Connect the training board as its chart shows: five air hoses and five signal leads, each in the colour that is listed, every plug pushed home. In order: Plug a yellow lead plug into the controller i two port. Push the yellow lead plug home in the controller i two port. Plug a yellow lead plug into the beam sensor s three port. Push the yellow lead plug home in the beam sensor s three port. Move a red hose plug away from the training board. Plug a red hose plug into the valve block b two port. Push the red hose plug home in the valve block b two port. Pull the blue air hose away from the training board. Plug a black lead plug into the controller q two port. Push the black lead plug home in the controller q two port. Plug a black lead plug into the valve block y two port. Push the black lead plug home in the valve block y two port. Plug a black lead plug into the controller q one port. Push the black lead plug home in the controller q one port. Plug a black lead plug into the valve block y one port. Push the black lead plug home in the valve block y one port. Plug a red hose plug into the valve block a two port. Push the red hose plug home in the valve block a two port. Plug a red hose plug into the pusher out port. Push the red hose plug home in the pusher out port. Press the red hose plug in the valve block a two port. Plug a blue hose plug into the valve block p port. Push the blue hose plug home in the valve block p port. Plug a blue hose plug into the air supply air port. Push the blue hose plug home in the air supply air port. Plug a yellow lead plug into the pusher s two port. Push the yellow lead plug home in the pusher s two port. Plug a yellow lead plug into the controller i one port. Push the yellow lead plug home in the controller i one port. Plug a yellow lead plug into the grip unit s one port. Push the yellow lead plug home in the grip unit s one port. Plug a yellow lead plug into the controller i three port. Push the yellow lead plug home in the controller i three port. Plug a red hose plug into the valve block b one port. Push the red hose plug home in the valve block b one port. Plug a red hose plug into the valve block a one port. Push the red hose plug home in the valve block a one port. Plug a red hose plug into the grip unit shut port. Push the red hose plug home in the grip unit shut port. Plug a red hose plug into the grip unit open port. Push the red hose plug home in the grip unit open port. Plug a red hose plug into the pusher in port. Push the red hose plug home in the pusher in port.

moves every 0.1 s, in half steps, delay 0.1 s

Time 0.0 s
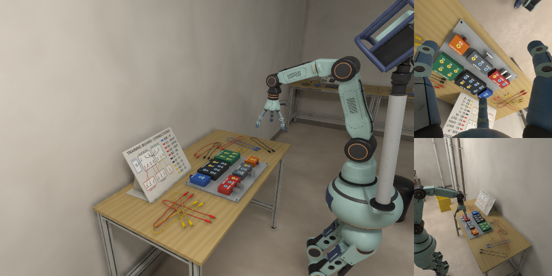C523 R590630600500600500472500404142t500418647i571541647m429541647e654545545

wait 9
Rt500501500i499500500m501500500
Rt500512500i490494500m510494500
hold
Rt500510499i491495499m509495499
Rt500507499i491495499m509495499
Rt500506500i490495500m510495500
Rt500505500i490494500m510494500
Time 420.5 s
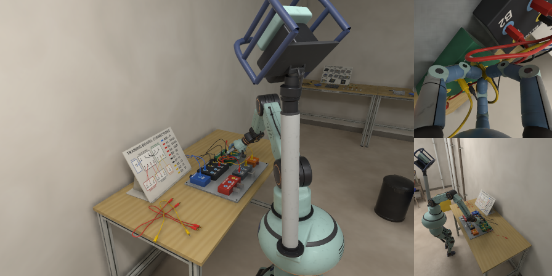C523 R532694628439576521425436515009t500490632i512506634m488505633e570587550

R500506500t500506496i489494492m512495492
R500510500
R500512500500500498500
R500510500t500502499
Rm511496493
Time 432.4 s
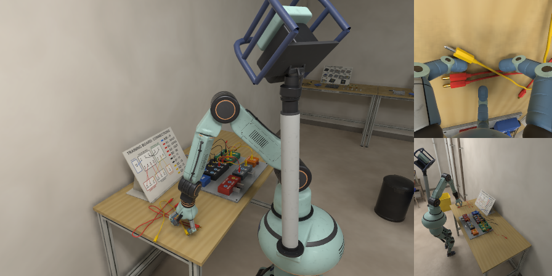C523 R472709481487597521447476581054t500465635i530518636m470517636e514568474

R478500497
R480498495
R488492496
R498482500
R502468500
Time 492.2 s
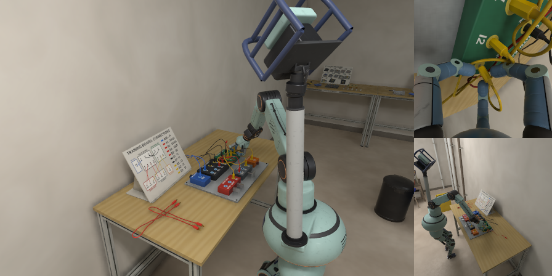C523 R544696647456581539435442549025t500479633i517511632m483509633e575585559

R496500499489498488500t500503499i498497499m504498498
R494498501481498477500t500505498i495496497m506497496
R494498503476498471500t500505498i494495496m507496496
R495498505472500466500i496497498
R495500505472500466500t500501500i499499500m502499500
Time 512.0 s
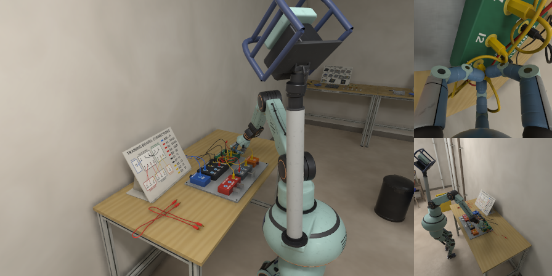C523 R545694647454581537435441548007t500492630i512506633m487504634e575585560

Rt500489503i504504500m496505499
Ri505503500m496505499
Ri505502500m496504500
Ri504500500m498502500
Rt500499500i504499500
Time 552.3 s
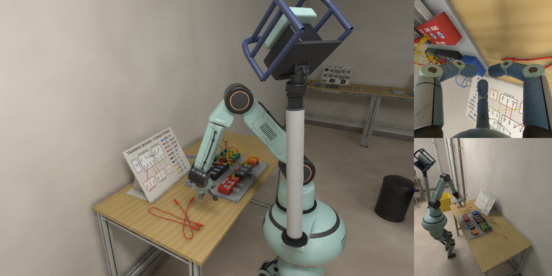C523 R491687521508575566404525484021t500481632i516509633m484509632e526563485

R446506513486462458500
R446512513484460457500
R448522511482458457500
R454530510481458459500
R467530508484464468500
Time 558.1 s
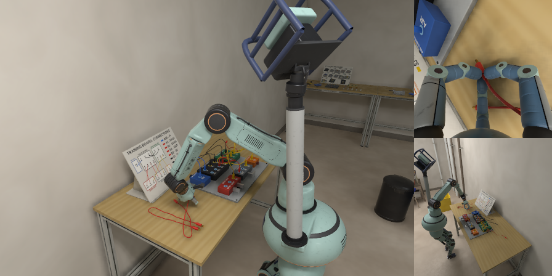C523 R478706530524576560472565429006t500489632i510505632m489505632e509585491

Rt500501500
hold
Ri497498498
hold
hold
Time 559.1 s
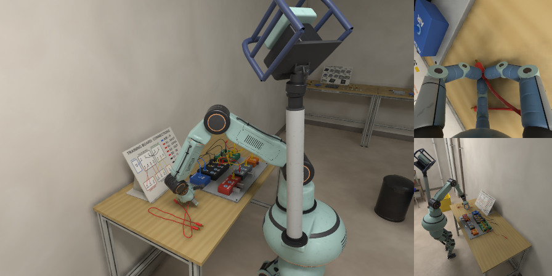C523 R477707530524576560472564429009t500488632i511505632m489505632e508585491

Ri505503501m496503501
Ri503503501
Rt500498500m499501501
Rt500499500
hold
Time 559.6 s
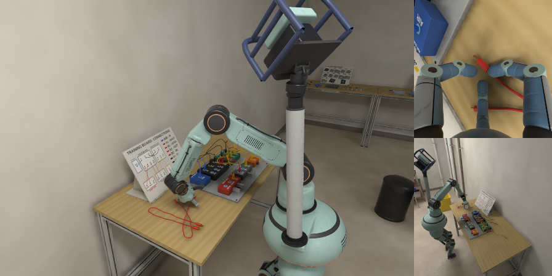C523 R477707530524576560472564429021t500481632i516509632m484509632e508585491

R500494500m500501500
R500482500
R500480500
hold
R500498500
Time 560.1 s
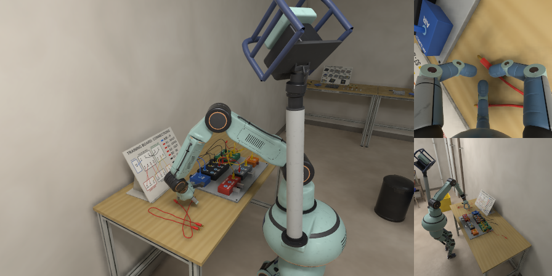C523 R477704530524577560472564429022t500481632i516509632m484509633e510583491

R500500500
hold
R503508504496500501500
R508520513489500505500
R510522517487500504500
R505516511490500503500
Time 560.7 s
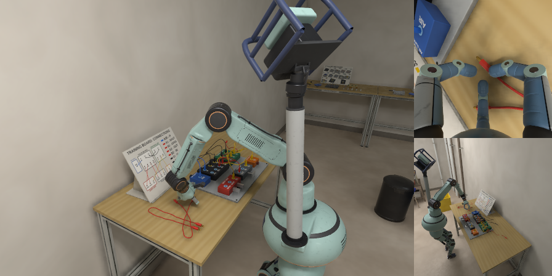C523 R479707531522580556470560426022t500481632i516509632m484509633e510583494

R503516506
R503520506498498502500
R503518506
R502510502
hold
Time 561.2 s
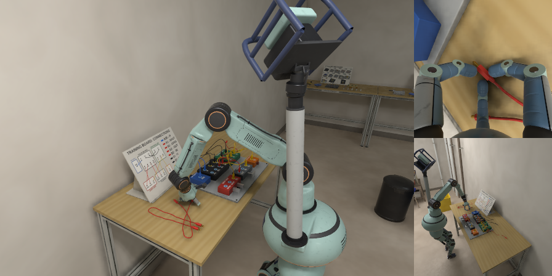C523 R479711533520582553470557423021t500481632i516508632m484508632e510584496

Rm499502501
Ri501503501
Rt500505500i496500501m504500501
R502504502
Rt500505500i496499501
R502506502t500504500i496499500m504499500
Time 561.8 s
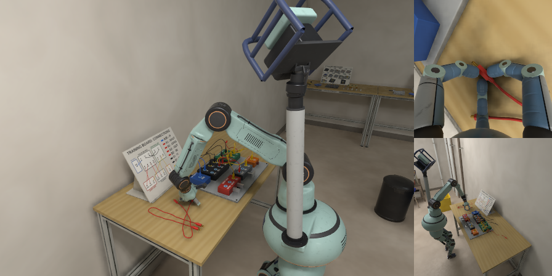C523 R479711533520583553470556423013t500486632i514507633m487506632e510584496

R502508502t500501499i497499498m503500498
Rt500502498i495499497m505499497
hold
Rt500503499
Ri495499498m506499498
Ri494499497m506499497
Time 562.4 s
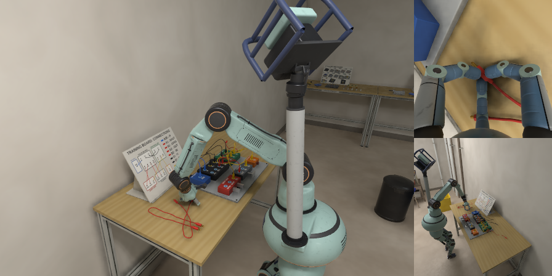C523 R479711533520582553470557423010t500488631i512505631m488505631e510584496

R502500502t500502499i493498496m507498496
R501492504t500502499
R500478502
R500462500t500501500m508498496
R500454500
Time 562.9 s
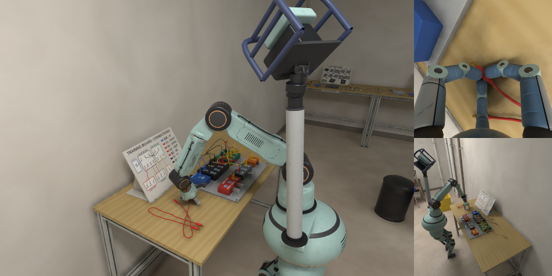C523 R479709533521582553470557423008t500490630i512505632m488505632e511583496

R500450500
R500454500
R500466500i492499495m508499495
R500480500
Rt500500501
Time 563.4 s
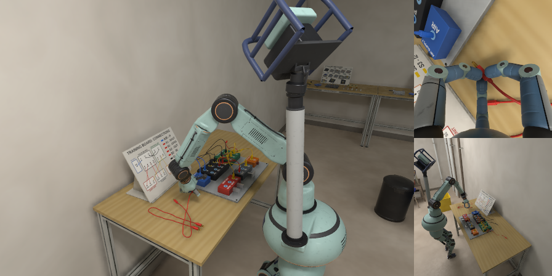C523 R479696533521582553470557423008t500490630i512505632m488505632e517574495

hold
hold
hold
R500496502495510507500i491499495m509498494
R500490502490520517500i491499494
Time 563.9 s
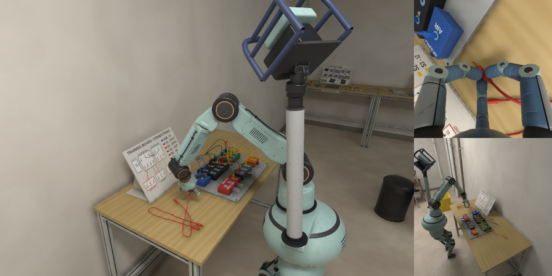C523 R479696533521582553470557423008t500490630i512505632m488505632e517574495

R501484504485526524500
R501482506480532528500i490499494m510498493
R503480506478540527500
R503478506476546527500
R503478508476550527500
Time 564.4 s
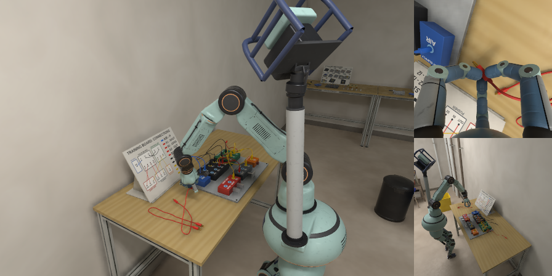C523 R480692534514592535440536429008t500490631i512505632m488505632e525567500

R505478511476552525500m510499493
R507480511477556521500
R508482513478560517500
R510482517480568513500
R511482520484574512500
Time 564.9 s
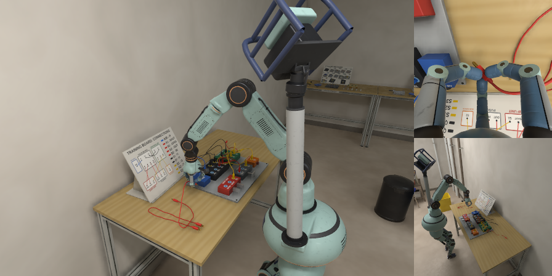C523 R481686536503600508404505472008t500490631i512505632m488505632e535561507

R513484522491578509500
R517484526496580503500
R518486531498582502500
R520488533498584500500
R522490535500584500500
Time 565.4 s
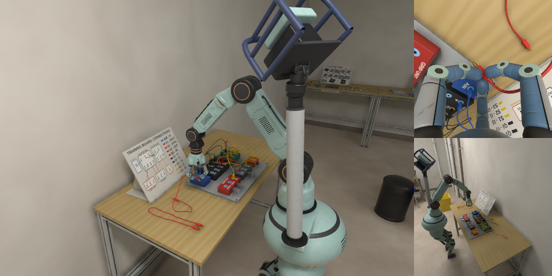C523 R485682543500600500411500545008t500490631i512505632m488505632e539559511

R521490537500584500500t500499501
R524490544500586500500
R528492550502586500500t500504498i491496495m509497495
R530494559506582501500
R535494567510578501500i490496494
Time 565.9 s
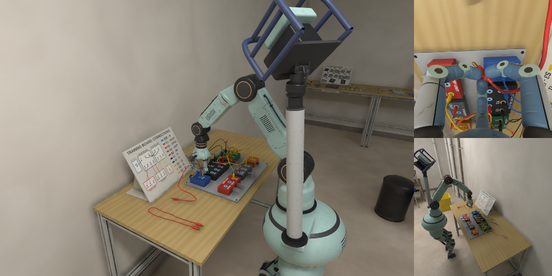C523 R491680553500600500463500593008t500490631i512505632m488505632e542559514

R539498574520560501500
R540500578531540498500t500501500i492497495m508497495
R535502567535520497500t500500501i493498496m507498496
R529504556537506497500
R520504543533498496500t500499501i494499497m506499497
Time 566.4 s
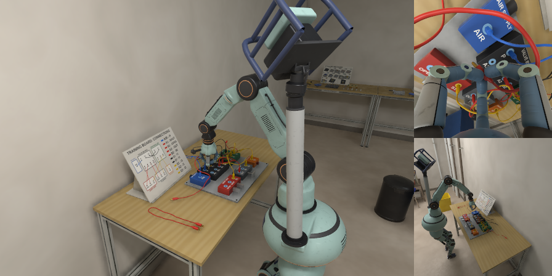C523 R502679575503597523511477597006t500492629i512504633m488505633e546558517

R516504534529498496500t500499501i495499497m505499497
R512506528527498496500t500498502i496500498m504499498
R511506526525498495500
R513506524525500497500m503500499
R513506524525500497500t500499501i497500499
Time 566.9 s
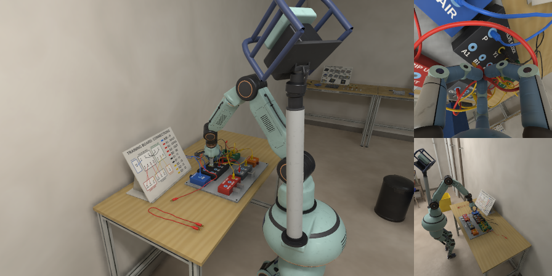C523 R506681585506588546509453588007t500490631i512505633m488505633e544559517

R511508522523500497500
R509510521523500497500i497501499
R511512522527500496500
R509512519527500496500
R506512515520500499500m502500499
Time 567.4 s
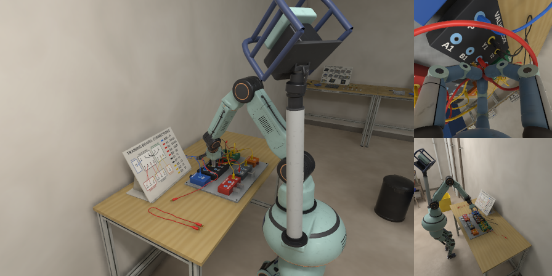C523 R510683591509576565508435575008t500490632i512505633m488505633e540563519

R505512509516500498500
R503528504519500496500t500499501
R502540502521498497500i498500499
R500530502514498500500
hold
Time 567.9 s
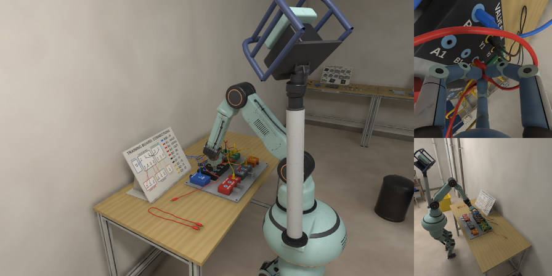C523 R511688593510564576506423564009t500489632i512505633m488506633e534570522

hold
hold
R500502500
R500504500500502502500
R500508500499502504500
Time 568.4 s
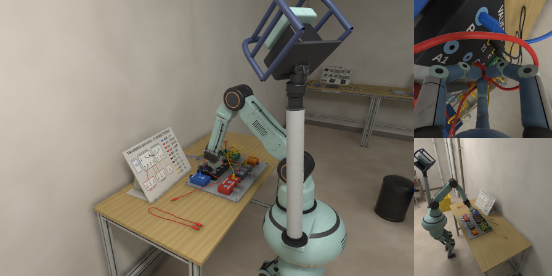C523 R510690594509562578506422562009t500489633i512505633m488506633e532572523

R500510500499500504500
R502510500499500504500
R502510500
R502510500
R500508502
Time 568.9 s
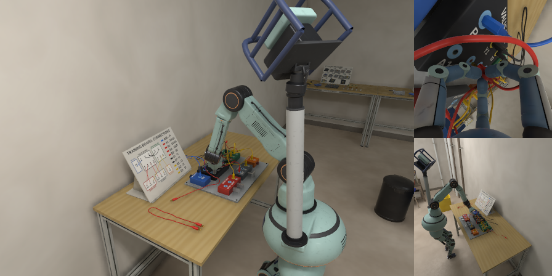C523 R511693593508563577509422562009t500489633i512505633m488506633e531573524

R500506502
R500502500
hold
hold
R501500496486500502500t500504497i492497495m508497495
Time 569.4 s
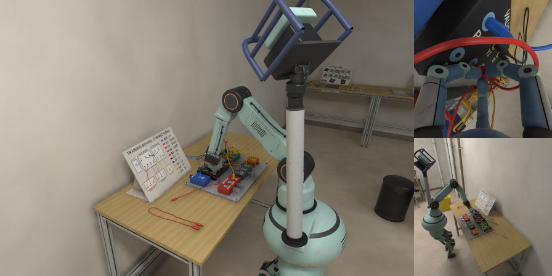C523 R511694594508563577509422562009t500489633i512506634m488506633e531574524

R501502494469500504500t500510493i485493488m515492488
R501500496465500503500t500515489i478489480m522488480
R498500498467500504500t500513490i476488477m524488478
R498504500479500503500t500510493
R498508498i475487477m525487477
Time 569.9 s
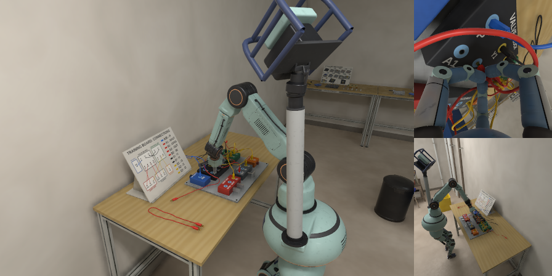C523 R511694593506579561511438578003t500497627i512506634m488506633e537569525

R499512496i475487476
R499512496498500500500t500507497m525486476
R501510496t500504500i475487476
R501506496i474487475
Rt500503501m526487475
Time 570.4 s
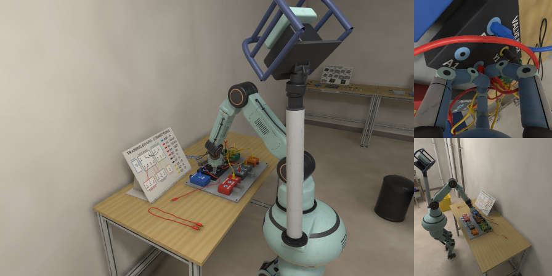C523 R511695593506581559511441580002t500503622i512505634m489505634e537569526

hold
Rt500503501m526486475
Rt500502501i475488477m524487477
Rt500493505i485494486m515493486
Rt500483509i498502495m501501495
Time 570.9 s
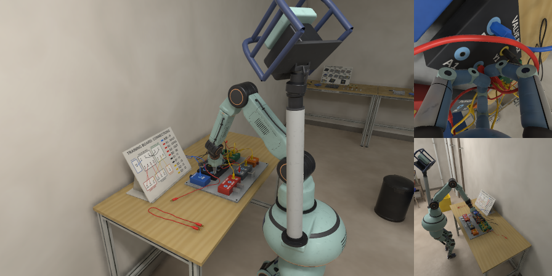C523 R510695593506581559511441580003t500503623i512504635m489505635e537569526

Rt500482510i505505498m495504498
R500504498t500479510i505506498m494505498
Rt500489503i505505499m494504499
Rt500494501m497502500
Rt500496501i503502500m500500501
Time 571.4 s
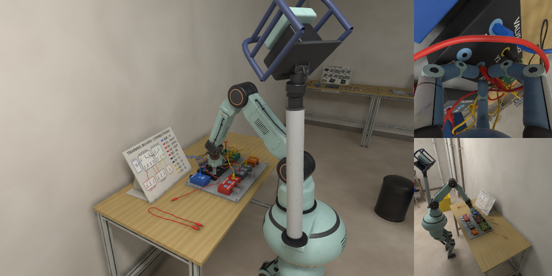C523 R510696592505581558511442580021t500483631i516510632m483510632e537569526

Rt500496502
R500502500i501500501
R500500500498500500500t500495503
R500500500494500499500i500499501
R502500502486500500500
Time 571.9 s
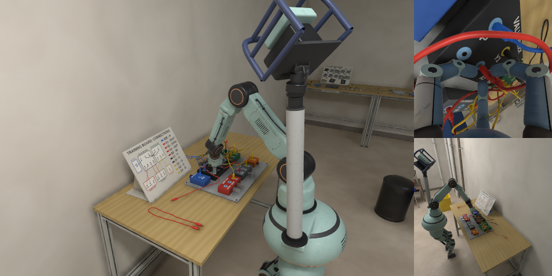C523 R511695592506583556511444582023t500481633i518511633m484509633e538569526

R501500504476500501500i499499500
R501498508469500502500
R501498508467500504500t500502499
R501498508465500503500i499500500
R501498508463500503500i499500500
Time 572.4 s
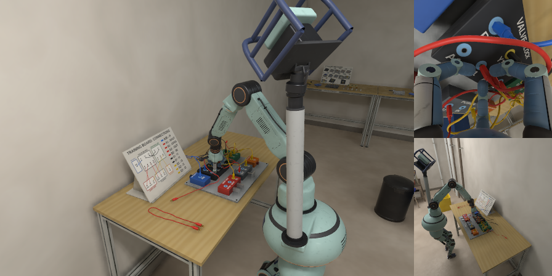C523 R511695593504595532512468594023t500479633i517510633m484509633e543569530

R501498506459500505500m500501500
R501500506459500505500t500501500
R499500506465500505500
R500500502477500503500m499501500
R502500500488500500500
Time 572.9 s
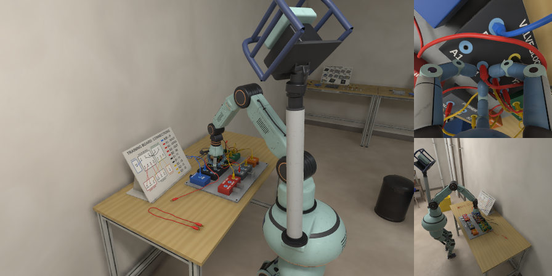C523 R511695594500600503513497599021t500481633i516509632m484509632e545573537

hold
Ri501500501
hold
Rt500505499i496498500m504498500
Rt500505500i495498500
Rt500505500i495498499m504497500
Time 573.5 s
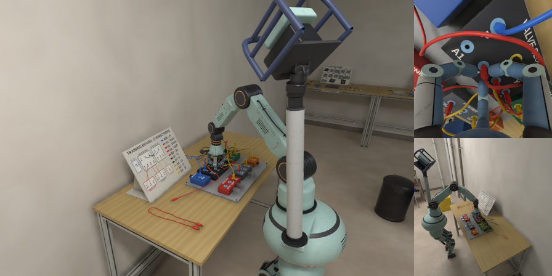C523 R511695593500600500513500599016t500484632i514508633m486509632e545574539

Rt500504500i499500499m504497500
Rt500504500m504497500
Rt500500499i499499500m501500500
Rt500504497i491495496m506497496
Rt500508494i485492490m511493491
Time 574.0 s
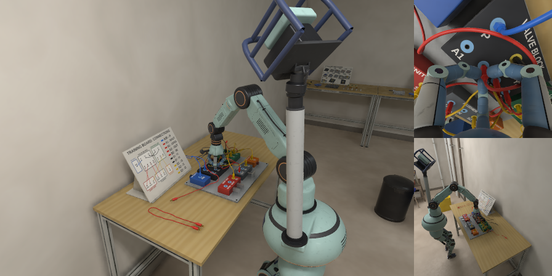C523 R511695593500600500513500599009t500489632i512507633m490506632e545574539

Rt500509495i486492490m512493491
R500502500t500507496m511494492
R500506500i488493492m510495493
R500514500
R500520500t500508495i487493491m511494492
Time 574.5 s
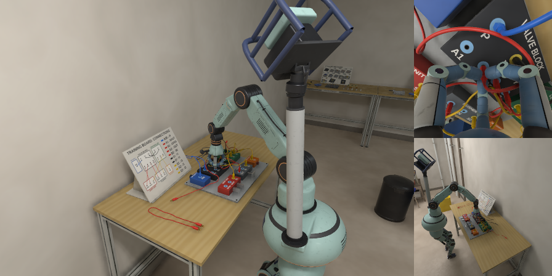C523 R511696594500600500513500599006t500490631i511506632m490505631e545575539

R500524500i486492490m512493491
R500526500t500509494i485492489m513493490
Rt500510494i485491489m514493490
Ri484491489
R500508500t500511493i484491488m515492489
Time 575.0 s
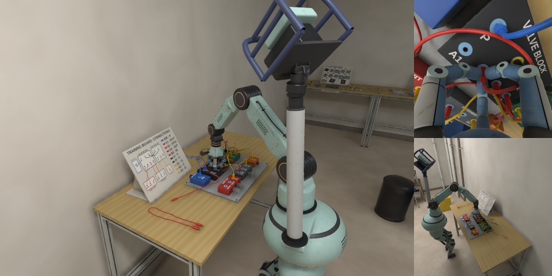C523 R511698594500600500513500599006t500489631i510506631m490505630e545576540

R500502500
R500498500
R500496500
R500496500t500510493i485492488m514493489
Rt500507496i489494493m510496494
Rt500506496i490494493m509496494
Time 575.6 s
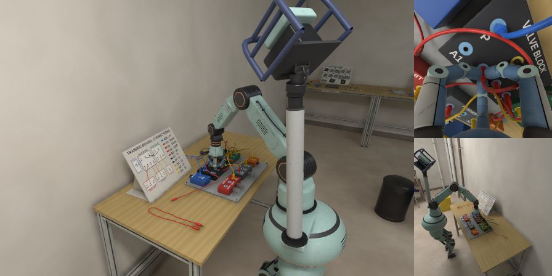C523 R511697594500600500513500599006t500489632i510506632m490505632e545575540

Ri490495494m509496495
Ri491495494m508496495
Rt500506497
Rt500503497i493496495m506498496
R500500500t500497499i500500498m500501499
Rt500492500i506504500m494505500
R500500500500498500500t500491501i507505501m492506501
R500494500500494500500t500493501i507505501m492506501
R500488500500490500500i506504500m494504501
